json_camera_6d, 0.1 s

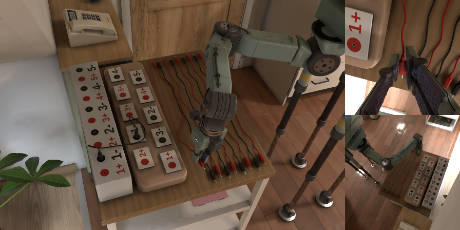R 81 127 1046, -16 62 77, 84 -33 44, 11. Base. Camera 920, 4 -66 -75
{"arm": {"position": [0.081, 0.127, 1.046], "rotation": [-0.522, -0.717, 0.462, 0.837, -0.328, 0.437], "gripper": 0.011}, "base": [0.000, 0.000, 0.000]}

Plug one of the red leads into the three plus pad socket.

{"arm": {"position": [0.065, 0.087, 1.039], "rotation": [-0.611, -0.747, 0.262, 0.721, -0.388, 0.574], "gripper": 0.000}, "base": [0.000, 0.000, 0.000]}
